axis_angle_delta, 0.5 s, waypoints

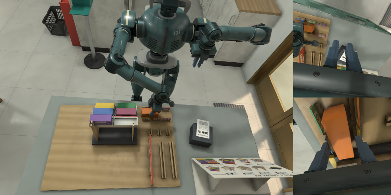R 419 -39 73, 2 -25 -97, 100 8 0, 52. L 300 168 385, -1 -1 -100, -8 100 -1, 16. Base. Camera 984 -133 1086, -54 5 -84, -3 100 9

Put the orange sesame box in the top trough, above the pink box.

right position: -0.1 0.0 -1.0; gripper: 1.2
left position: 0.0 0.0 0.0
